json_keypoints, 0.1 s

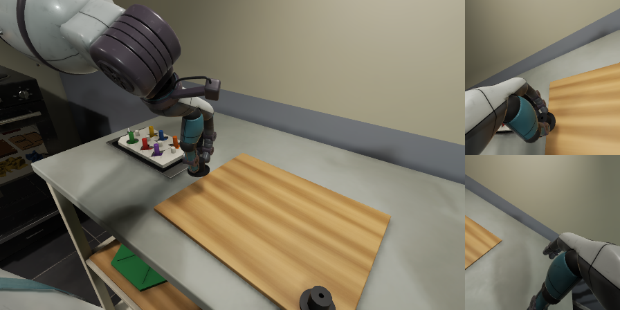R 383 -623 231, 1 1 -100, 94 -34 1, 119, tips 21 -14 152, 30 130 154, 6 130 155. L 576 -88 89, 0 -1 -100, -100 -5 0, 17, tips 22 -39 153, 33 -78 154, 9 -76 154. Camera 175 -281 362, 83 24 -51, 29 -96 3
{"right": {"points": [382.1, -623.7, 351.2, 317.8, -599.1, 230.8, 448.3, -646.8, 231.6], "thumb": [21.3, -13.6, 151.9], "index": [29.9, 129.6, 153.6], "middle": [5.8, 130.3, 154.5]}, "left": {"points": [575.8, -87.6, 209.1, 557.3, -89.1, 89.1, 594.5, -87.4, 89.1], "thumb": [21.6, -39.4, 152.9], "index": [33.4, -78.1, 154.4], "middle": [8.9, -76.0, 154.3]}}

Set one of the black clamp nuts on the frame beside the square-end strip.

{"right": {"points": [382.5, -623.2, 351.4, 317.9, -598.8, 231.1, 448.5, -646.5, 231.7], "thumb": [21.2, -13.5, 151.9], "index": [30.0, 129.5, 153.6], "middle": [5.7, 130.2, 154.5]}, "left": {"points": [615.8, -49.8, 207.4, 605.4, -50.3, 87.3, 627.9, -52.2, 87.5], "thumb": [22.6, -51.5, 149.7], "index": [32.2, -71.7, 152.6], "middle": [8.4, -70.5, 152.2]}}
